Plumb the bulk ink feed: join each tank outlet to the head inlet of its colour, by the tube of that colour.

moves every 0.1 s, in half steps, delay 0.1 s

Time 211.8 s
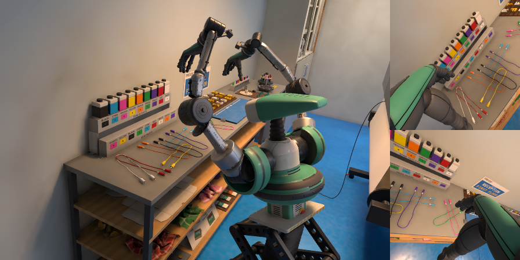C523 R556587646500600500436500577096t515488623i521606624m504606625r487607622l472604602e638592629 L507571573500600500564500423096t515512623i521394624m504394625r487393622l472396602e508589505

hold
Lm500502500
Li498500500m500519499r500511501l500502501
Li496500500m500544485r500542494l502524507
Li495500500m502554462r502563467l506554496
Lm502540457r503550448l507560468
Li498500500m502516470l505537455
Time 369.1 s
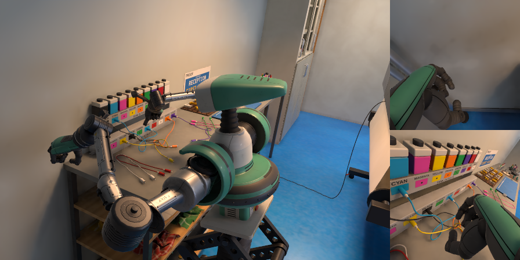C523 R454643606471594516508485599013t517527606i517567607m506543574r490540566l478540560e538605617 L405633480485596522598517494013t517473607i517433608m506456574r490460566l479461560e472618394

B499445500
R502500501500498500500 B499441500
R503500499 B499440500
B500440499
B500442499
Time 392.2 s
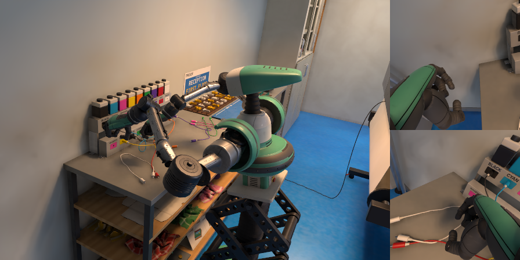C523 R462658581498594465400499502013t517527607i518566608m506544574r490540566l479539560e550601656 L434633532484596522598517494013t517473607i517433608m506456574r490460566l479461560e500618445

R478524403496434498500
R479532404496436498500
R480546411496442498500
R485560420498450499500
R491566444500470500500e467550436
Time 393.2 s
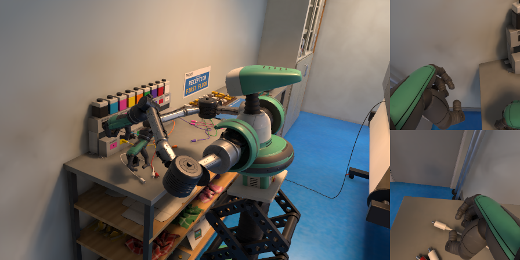C523 R456679548525592471424500436013t517527607i518566608m506544574r490540566l479539560e528628630 L434633532484596522598517494013t517473607i517433608m506456574r490460566l479461560e500618445

hold
R505508494t500501500
R510516485t500503499i500497499l500500499
R514528478t501502500i500498500l500499500
R514536478t500503499i500497499l500500499
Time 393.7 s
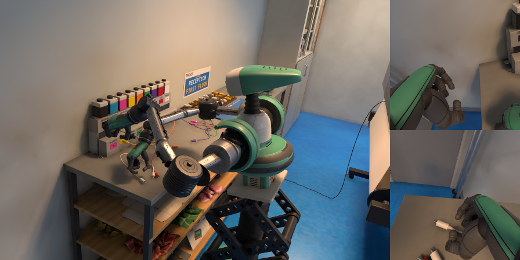C523 R457681546525592471423500436011t517528606i518566608m506544574r490540566l479539560e528629630 L434633532484596522598517494013t517473607i517433608m506456574r490460566l479461560e500618445

R511538483t501500500i500500501l500500501
R507530490t500501500i500498500e505530496
R505520496l501500500e505530498
R503512499t500503499i501496498m500500498r500501499l500500498e505522498
R500506500t499500500i500499500m500500501r500501500l500500499e503510499
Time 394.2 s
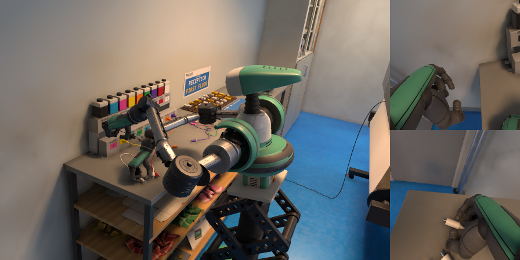C523 R459689542525592471423500436008t518531606i518563608m506544574r490540566l479539560e528635628 L434633532484596522598517494013t517473607i517433608m506456574r490460566l479461560e500618445

Rt500503499i500497499m500500499r500500499
Rt500506498i501495498m500500497r500500497l500500498
Rt500507498i501494498l501500497
Rm500500497r500500497
Rt500506499i501495499m500500497r500500497l501501498
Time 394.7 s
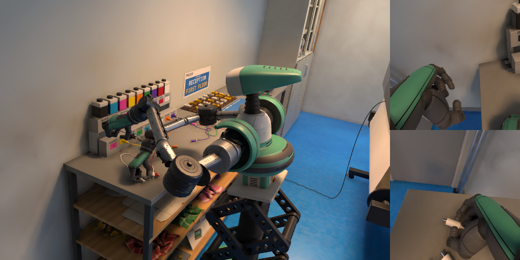C523 R459690542524592471423500436002t518534605i519559606m507544571r490540563l479539557e528636628 L434633532484596522598517494013t517473607i517433608m506456574r490460566l479461560e501618445

Ri501494498m500500497l500501498
R500502500t500506498m500500497r500500497l500500498
Rm500500497l500500498
Rm500500497r500501497l500501498
hold
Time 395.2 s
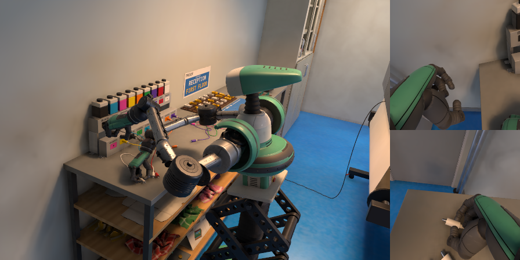C523 R459690542524592471423500436001t518535605i519559606m507544566r490540559l479540554e528636628 L434633532484596522598517494013t517473607i517433608m506456574r490460566l479461560e500618445

Rm500501498l500501498
R500500500t501509496i502491496r499501499l500501499
R502488501t502517491i503484491m500501501r499501500
R503468504t504525483i505477483m500500501
R504436513t503522486i504480486m500500499r500501499
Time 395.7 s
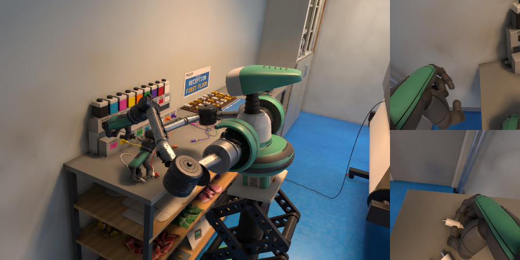C523 R459689542525592471423500436001t518535605i519558607m507545563r490542557l478542551e528636628 L434633532484596522598517494013t517473607i517433608m506456574r490460566l479461560e500618445

R509412527500502500500t502519489i503482489m500500497r500501498l500501498
R514404548500516500500t502514493i503486493e523440561
R521410565498532499500i503487493m500501499r500501499l500500499e535430576
R529424580498544499500t502517490i503484490
R532436591498548499500t503519488i504482488m500500501l500499501
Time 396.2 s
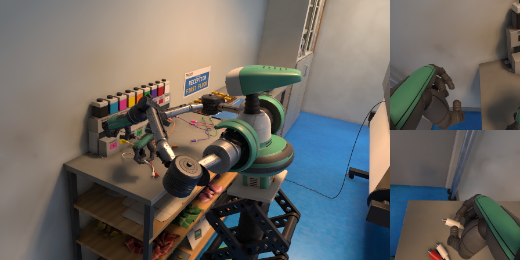C523 R462668552521592468416500445001t518536606i518558607m507545561r490543555l478543550e533623641 L434633531484596522598517494013t517473607i517433608m506456574r490460566l479461560e500618445

R536448597498550499500t503522486i505480486
R536458601498550499500t504524484i505478484e580454572
R537466604501550498500t504526481i506476481e583458562
R536474606501550498500l501500500e581472553
R538478607501552498500e584480547
